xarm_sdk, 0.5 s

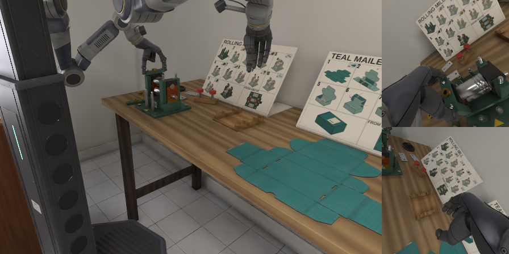R 375 -374 247, 0 0 -100, 94 35 0, 44, tips 15 17 124, 22 76 126, 4 76 126, -13 76 121, -27 78 109. L 438 97 163, 2 -4 -100, -97 24 -2, 88, tips 15 3 125, 23 -100 126, 7 -99 125, -10 -43 56, -22 -42 51. Base. Camera -405 -717 411, 74 54 -41, 59 -81 0
right.set_servo_cartesian([374.8, -373.5, 247.1, 180.0, 0.1, 110.5])
right.set_gripper_position(386)
right.move_thumb(15.0, 17.5, 124.2)
right.move_index(21.5, 76.0, 125.7)
right.move_middle(4.1, 76.1, 125.7)
right.move_ring(-12.7, 76.3, 121.2)
right.move_little(-27.4, 78.3, 109.0)
left.set_servo_cartesian([438.1, 97.1, 163.3, -178.6, -2.1, -104.2])
left.set_gripper_position(776)
left.move_thumb(14.7, 3.5, 124.7)
left.move_index(23.3, -99.6, 126.2)
left.move_middle(6.6, -98.6, 125.2)
left.move_ring(-9.7, -42.6, 55.9)
left.move_little(-22.0, -41.5, 51.3)
base.move(0.0, 0.0, 0.0)

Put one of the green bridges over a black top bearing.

right.set_servo_cartesian([374.7, -373.6, 247.1, 180.0, 0.1, 110.5])
right.move_thumb(15.2, 17.3, 124.2)
right.move_index(21.5, 76.7, 125.6)
right.move_middle(4.2, 76.2, 125.7)
right.move_little(-27.4, 78.4, 109.0)
left.set_servo_cartesian([437.8, 96.9, 158.9, -178.6, -2.0, -104.3])
left.set_gripper_position(770)
left.move_thumb(15.0, 4.5, 124.7)
left.move_index(23.2, -100.8, 126.1)
left.move_middle(6.7, -99.7, 125.2)
left.move_ring(-9.8, -42.7, 55.6)
left.move_little(-21.3, -40.7, 52.1)
